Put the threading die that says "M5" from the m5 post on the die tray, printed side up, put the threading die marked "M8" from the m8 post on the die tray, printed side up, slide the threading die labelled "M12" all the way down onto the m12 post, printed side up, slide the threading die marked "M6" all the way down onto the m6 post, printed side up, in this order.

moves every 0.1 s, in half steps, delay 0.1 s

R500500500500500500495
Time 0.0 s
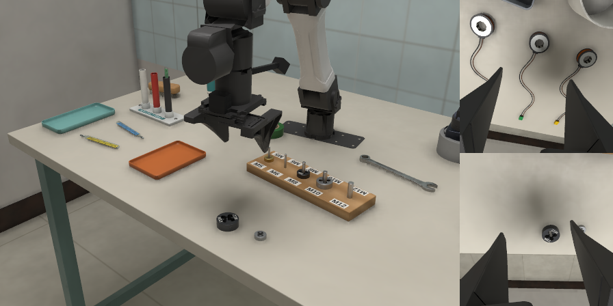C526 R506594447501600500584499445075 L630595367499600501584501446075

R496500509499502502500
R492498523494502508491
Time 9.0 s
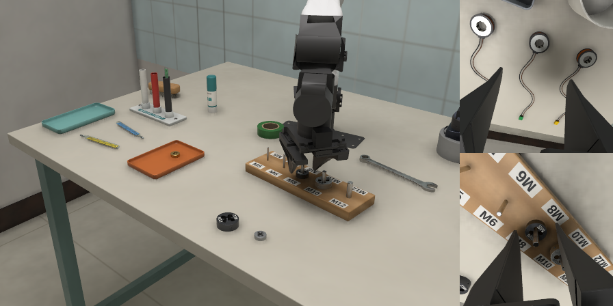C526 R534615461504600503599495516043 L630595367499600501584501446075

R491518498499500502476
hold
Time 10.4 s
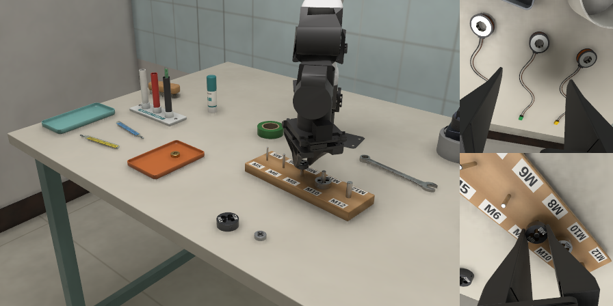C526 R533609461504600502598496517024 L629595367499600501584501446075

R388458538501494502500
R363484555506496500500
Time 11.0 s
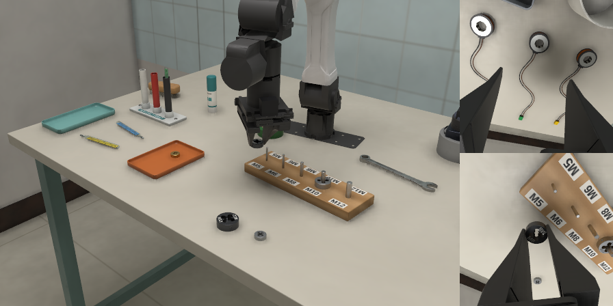C526 R510603469503600500599497513024 L630595367499600501584501446075

R341500555502494499500
R340500553500494500500
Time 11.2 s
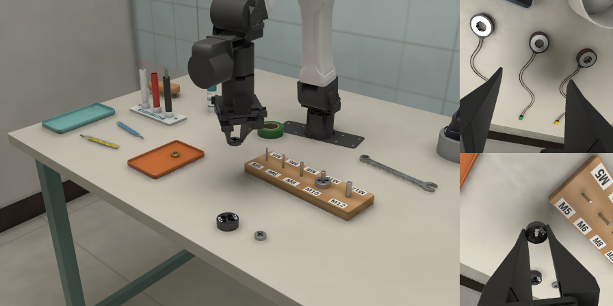C526 R499603472503600501599496511024 L630595367499600501584501446075

R336506552499494502500
R335516548497496505500
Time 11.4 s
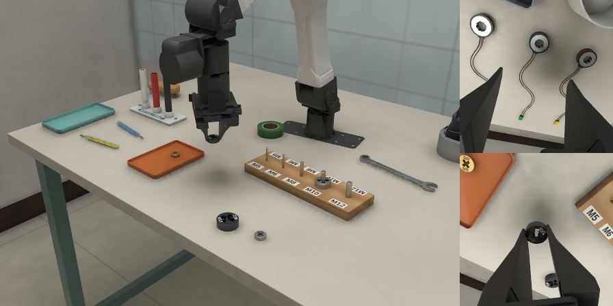C526 R486603476503600500600497509024 L630595367499600501584501446075

R340536543498498507500
R353558537498500507500
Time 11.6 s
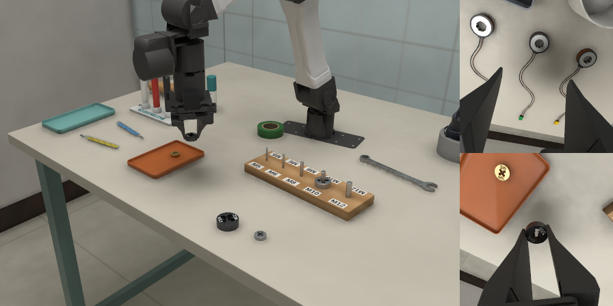C526 R478604478502600499600498509024 L630595367499600501584501446075

R393580533499500504500
R431596527502500499500
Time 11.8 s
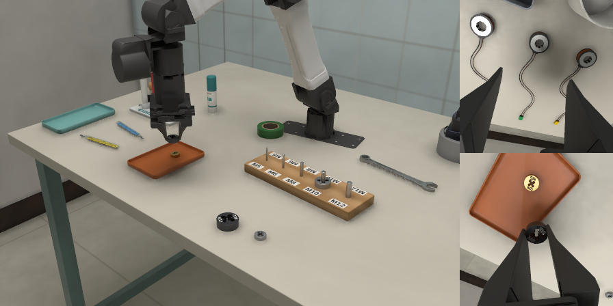C526 R469607482501600499600499507024 L630595367499600501584501446075

R463590518503498497500
R482578511
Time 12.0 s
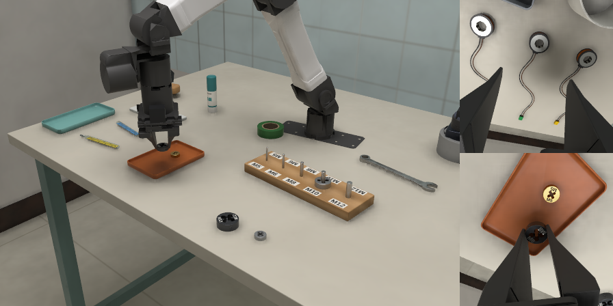C526 R464613484502600499600498506024 L630595367499600501584501446075

R496564507
R500550508
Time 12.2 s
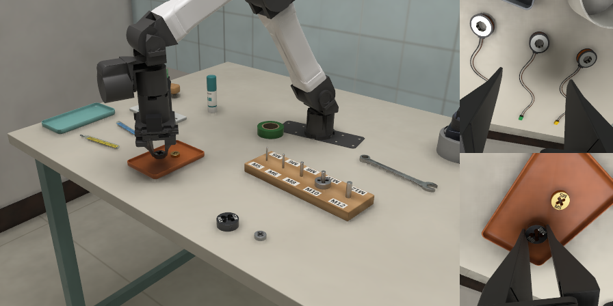C526 R463617484502600499600498506024 L630595367499600501584501446075

hold
R497524505502498499500
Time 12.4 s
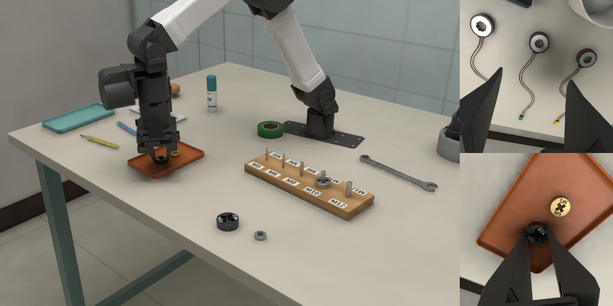C526 R463620484503600500600497507024 L630595367499600501584501446075

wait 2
R497522505502498499510
R497522505502498499505
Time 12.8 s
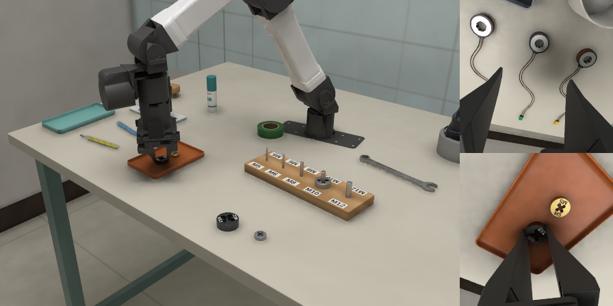C526 R463620484503600500600497507024 L630595367499600501584501446075

hold
hold
